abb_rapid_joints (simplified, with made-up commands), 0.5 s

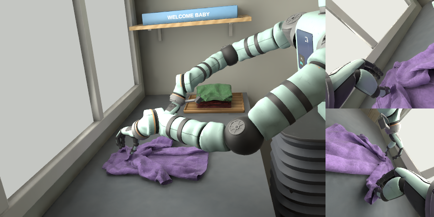R joints 66 42 -70 87 75 -50 29, 553 -69 830, 0 0 -100, 69 72 0, 0, tips 14 36 102, 18 47 105, 4 45 103. L joints 53 26 -39 65 45 -39 24, 680 91 841, 31 -15 -94, -84 41 -34, 32, tips 13 -17 105, 18 -62 105, 3 -62 105. Torso joints 250. Base. Camera 339 958 1290, 21 -92 -32, -98 -20 -9
T_ROB_R: MoveAbsJ [66.1,42.3,-70.5,86.7,74.5,-49.9,29.4], v10, fine, tool0;
T_ROB_R: g_MoveTo 0.0;
T_ROB_R: Set_thumb [13.6,36.4,102.0];
T_ROB_R: Set_index [18.3,47.2,104.7];
T_ROB_R: Set_middle [4.0,44.9,103.5];
T_ROB_L: MoveAbsJ [53.1,25.6,-38.9,64.9,45.3,-39.2,24.3], v10, fine, tool0;
T_ROB_L: g_MoveTo 31.8;
T_ROB_L: Set_thumb [12.8,-17.2,104.6];
T_ROB_L: Set_index [17.8,-61.5,105.3];
T_ROB_L: Set_middle [3.5,-61.6,105.2];
Set_torso [249.9];
Set_base [0.0,0.0,0.0];

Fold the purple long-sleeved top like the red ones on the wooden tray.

T_ROB_R: MoveAbsJ [66.1,39.8,-69.9,92.7,64.5,-58.3,50.3], v80, fine, tool0;
T_ROB_R: Set_thumb [14.6,48.5,96.8];
T_ROB_R: Set_index [16.6,35.8,99.5];
T_ROB_R: Set_middle [4.1,41.8,101.7];
T_ROB_L: MoveAbsJ [53.0,35.3,-40.3,75.0,58.6,-49.3,24.3], v150, fine, tool0;
T_ROB_L: g_MoveTo 32.3;
T_ROB_L: Set_thumb [12.9,-16.9,104.6];
T_ROB_L: Set_index [17.8,-62.0,105.3];
T_ROB_L: Set_middle [3.5,-62.1,105.1];
Set_base [0.1,0.0,0.0];
